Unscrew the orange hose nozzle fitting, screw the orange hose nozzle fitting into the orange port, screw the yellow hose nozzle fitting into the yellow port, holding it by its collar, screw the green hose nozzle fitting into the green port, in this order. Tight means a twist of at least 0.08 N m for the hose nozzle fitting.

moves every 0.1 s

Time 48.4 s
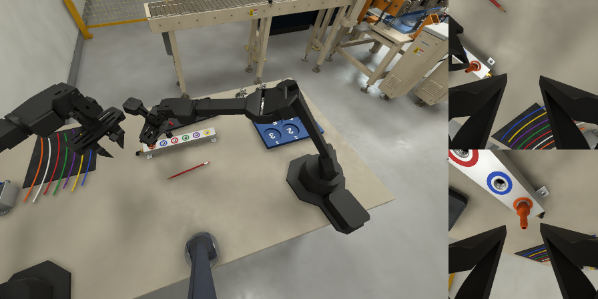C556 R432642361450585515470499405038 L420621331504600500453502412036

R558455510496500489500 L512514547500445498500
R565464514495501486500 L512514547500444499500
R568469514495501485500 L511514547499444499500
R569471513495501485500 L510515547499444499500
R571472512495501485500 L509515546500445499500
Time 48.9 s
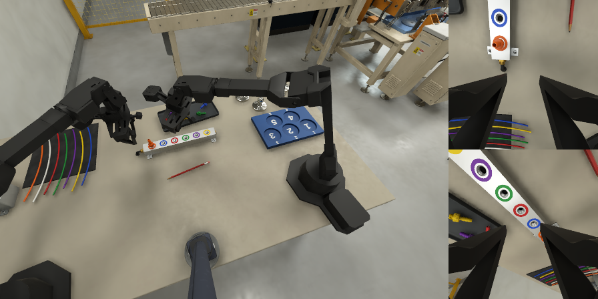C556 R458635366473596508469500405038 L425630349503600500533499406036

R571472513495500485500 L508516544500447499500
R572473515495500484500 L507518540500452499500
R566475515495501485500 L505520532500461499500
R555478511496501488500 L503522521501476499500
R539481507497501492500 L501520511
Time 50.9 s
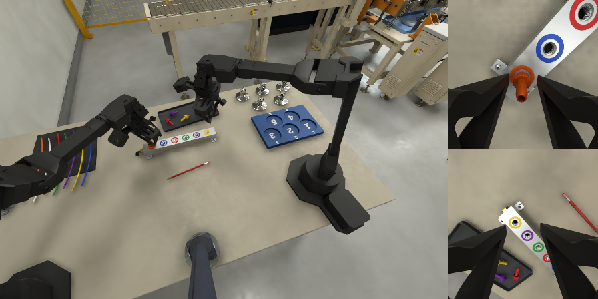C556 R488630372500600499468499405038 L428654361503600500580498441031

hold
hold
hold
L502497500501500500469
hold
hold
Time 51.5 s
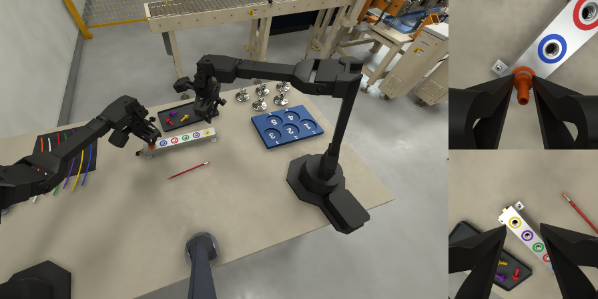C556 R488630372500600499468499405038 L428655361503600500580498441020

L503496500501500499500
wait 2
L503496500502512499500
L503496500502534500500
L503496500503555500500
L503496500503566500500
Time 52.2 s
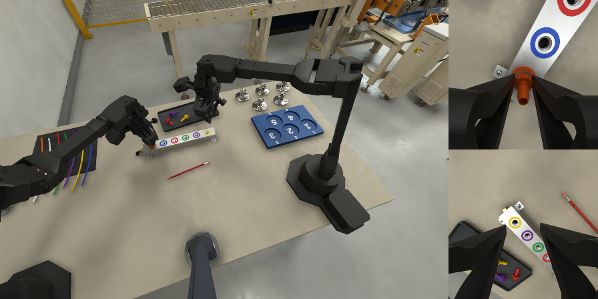C555 R488630372500600499468499405038 L428655361503600501565499424018

L503496500504569500500
L503495501504570500500
L503495501504570500500
L503495501504569500500
L503495501504569500500
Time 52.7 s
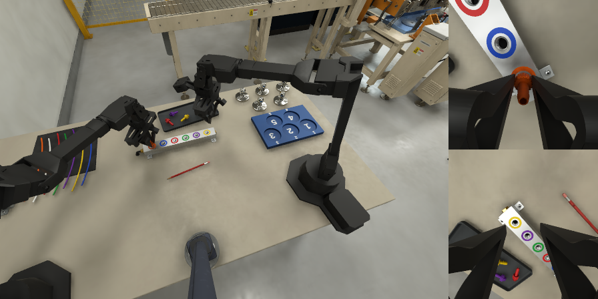C555 R488630372500600499468499405038 L428655361503600501459502409018

L503494502504570500500
L503494502504570500500
L503494502504569500500
L503494502504569500500
L503493502504570500500
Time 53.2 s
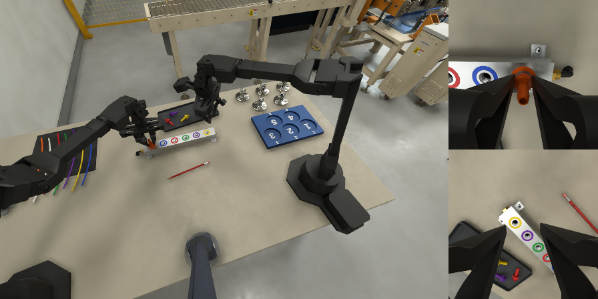C556 R488630372500600499468499405038 L428655361503600500401503489018

L503493503504570500500
L503493503505570500500
L504493503505570500500
L504493503505569500500
L504492503505569499500
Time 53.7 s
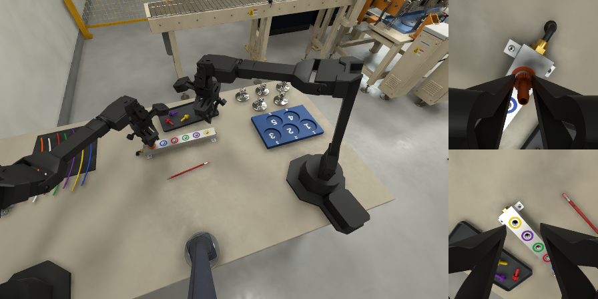C556 R488630372500600499468499405038 L428655361503600500441501581018

L503492503505570499500
L503492503505570499500
L503492503505569500500
L503492502505569500500
L503491502505569500500
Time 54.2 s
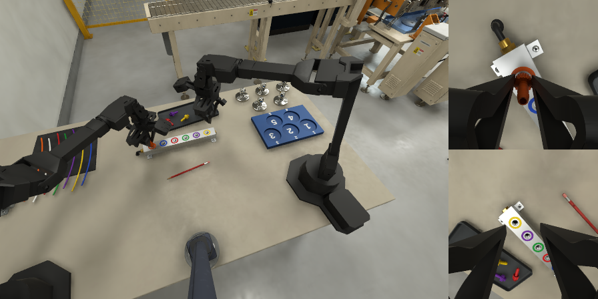C556 R488630372500600499468499405038 L428655361503600501540498592018

L503491502505570500500
L503491502505569500500
L503490502505569500500
L503490502505569500500
L503490502505557500500
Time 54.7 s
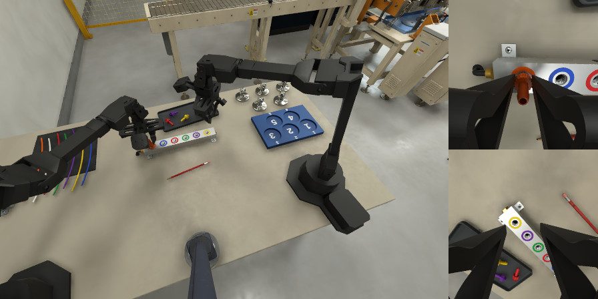C556 R488630372500600499468499405038 L428655361503600501599497512018

L503490502504535499500
hold
hold
L503490502502501499510
hold
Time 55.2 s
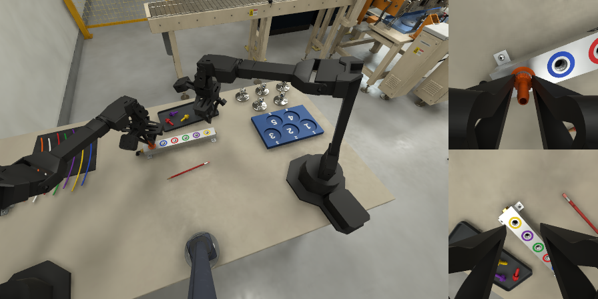C555 R488630372500600499468499405038 L428655361503600501598497482018

hold
hold
L502490502502497499500
L502489502502478498500
L502489502501455498500
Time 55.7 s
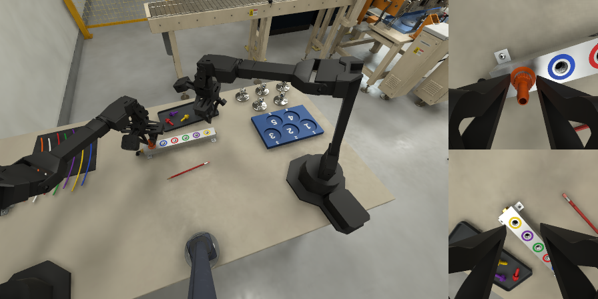C556 R488630372500600499468499405038 L428655361503600501600497495028

L503489502500438497500
L503487502500433497500
L503487502500432497500
L502487502500431497500
L502486502500431497500
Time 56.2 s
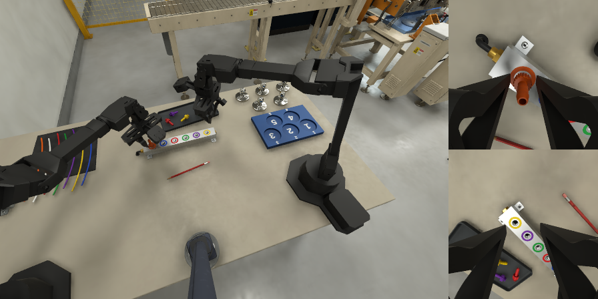C556 R488630372500600499468499405038 L428655361503600501557497582028

L502486502500431497500
L502485502500431497500
L502485502500431497500
L502485502500431497500
L502485502500431497500
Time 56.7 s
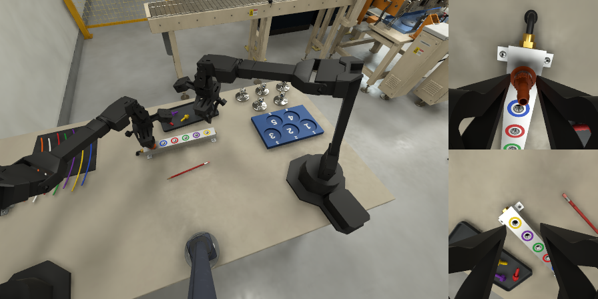C556 R488630372500600499468499405038 L428655361503600501457501590028

L502485502500431497500
L502485502500431497500
L502485503500432497500
L502485503500432497500
L502485503500431497500
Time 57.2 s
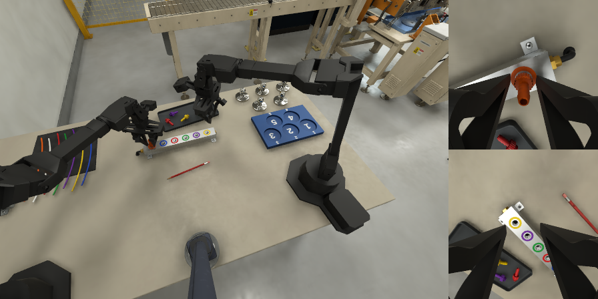C556 R488630372500600499468499405038 L428655361503600501402503519028

L502485503500431497500
L502485503500431497500
L502485503500431497500
L502485503500431497500
L502485503500431497500
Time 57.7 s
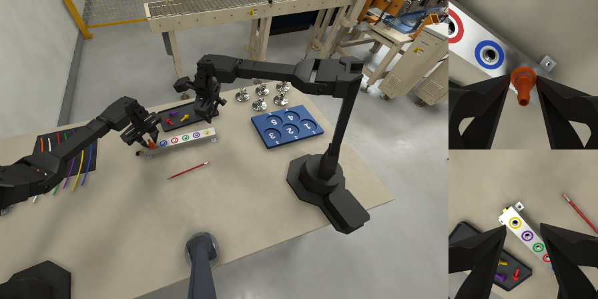C556 R488630372500600499468499405038 L428655361503600501442503418028

L502485503500431497500
L502485503500431497500
L502485503500431497500
L502485503500431497500
L502485503500431497500
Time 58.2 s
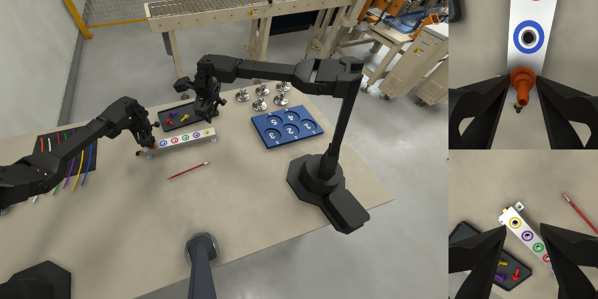C556 R488629372500600499468499405038 L428655361503600501541499409028

L502485503500435497500
L502485503501454498500
hold
hold
hold
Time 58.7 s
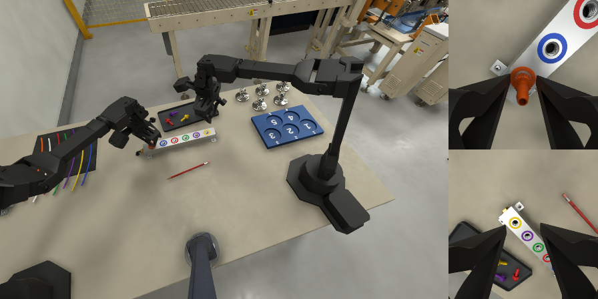C556 R488629372500600499468499405038 L428655361503600501580498440028

L502485503503499499472
hold
hold
hold
L503485503503512499500
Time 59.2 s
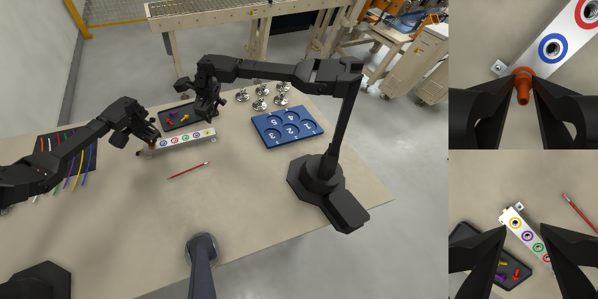C556 R488629372500600499468499405038 L428655361503600501580498441019

L503485503504535499500
L503485503505556500500
L503486503505566500500
L503486503505568500500
L503485503505569500500
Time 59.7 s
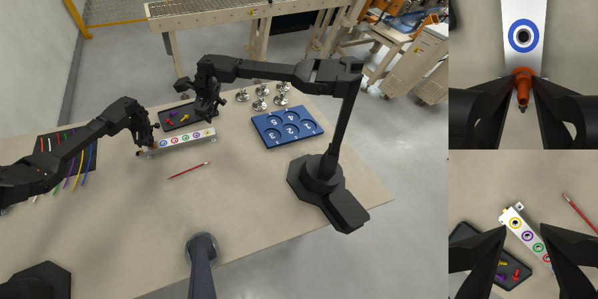C556 R488629372500600499468499405038 L428655361503600501510500401019

L503485503505570500500
L503485503505570500500
L503485503505570500500
L503485503505569500500
L503485503505569500500
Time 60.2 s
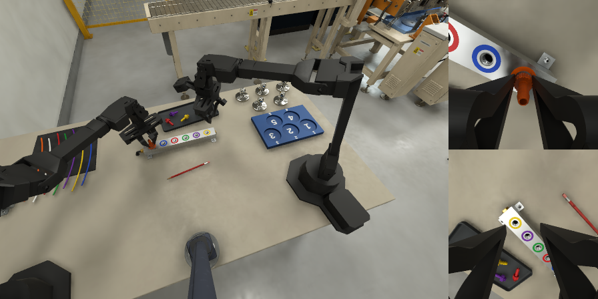C556 R488629372500600499468499405038 L428655361503600501419503441019

L503485503505569500500
L503485503505570500500
L503485503505570500500
L503485503505569500500
L503485503505569500500
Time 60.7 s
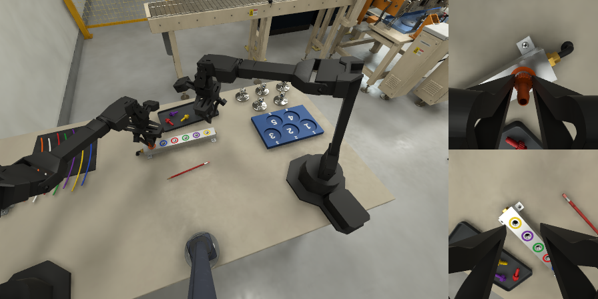C556 R488629372500600499468499405038 L428655361503600501408503540019

L503485503505569500500
L503485503505570500500
L503485503505570500500
L503485503505570500500
L503485503505569500500
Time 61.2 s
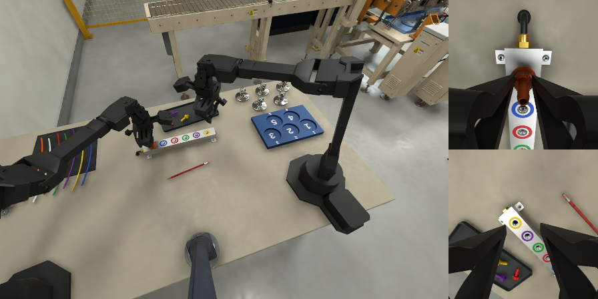C556 R488629372500600499468499405038 L428656361503600501479500598019

L503485503505569500500
L503485503505569500500
L503485503505569500500
L503485503505569500500
L503485503505569500500
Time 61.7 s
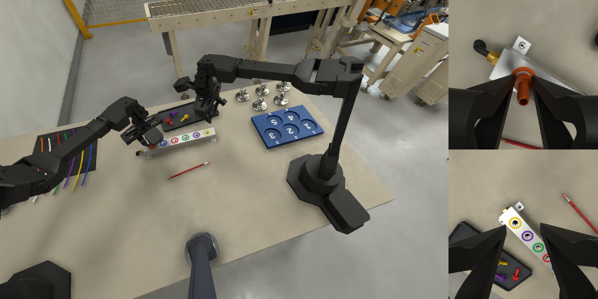C556 R488629372500600499468499405038 L428656361503600501580497560019

L503485503505570500500
L503485503505570499500
L503485503505557499500
L503485503504534499500
hold
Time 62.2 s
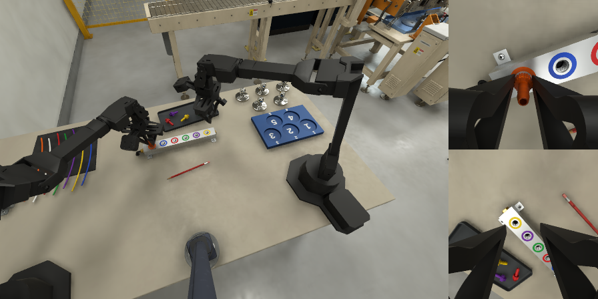C556 R488629372500600499468499405038 L428656361503600500599497483019

L503485503503504498500
hold
hold
L503485503503501498510
hold
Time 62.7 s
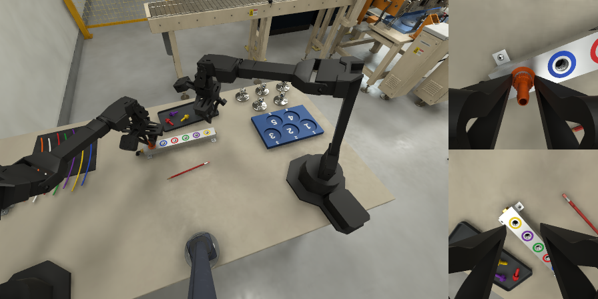C556 R488629372500600499468499405038 L428656361503600500598497482028

hold
hold
L502485503503488498500
L502485504502466498500
L502485504501445498500
L502485503500434498500
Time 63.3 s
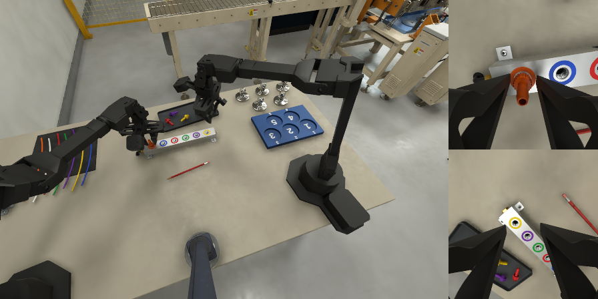C556 R488629372500600499468499405038 L428656361503600501599497514029

L502485503500431498500
L502485504500431497500
L503485504500431497500
L503485504500431497500
L503485504500431498500
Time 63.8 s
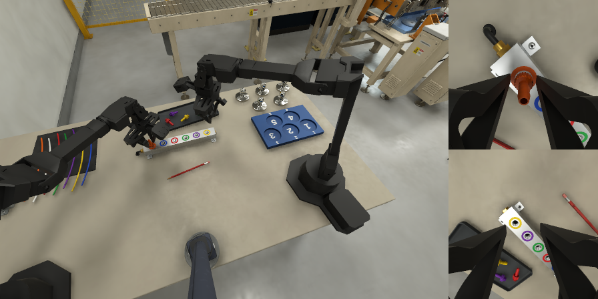C556 R488629372500600499468499405038 L428656361503600500538499593029

L502485504500432498500
L502485504500432498500
L502487504500432498500
L502487504500431498500
L502487504500431498500
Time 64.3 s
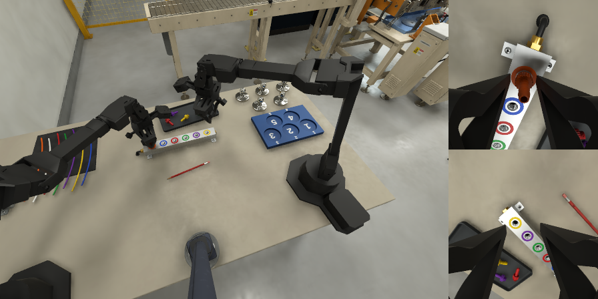C556 R488629372500600499468499405038 L428655361503600500439502580029

L502488504500431498500
L502488504500431498500
L502488504500431498500
L502488504500431498500
L502488504500431498500
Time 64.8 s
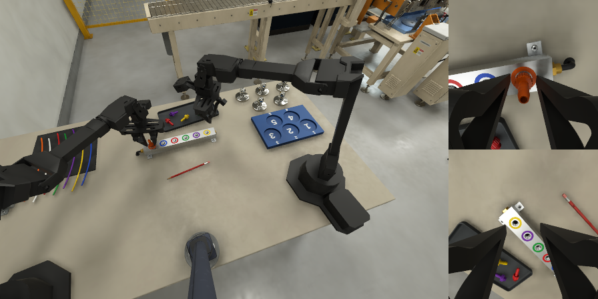C556 R488629372500600499468499405038 L428655361503600500401503488029

L502488504500431498500
L502488504500431498500
L502487504500431497500
L502487504500431497500
L502487504500432498500
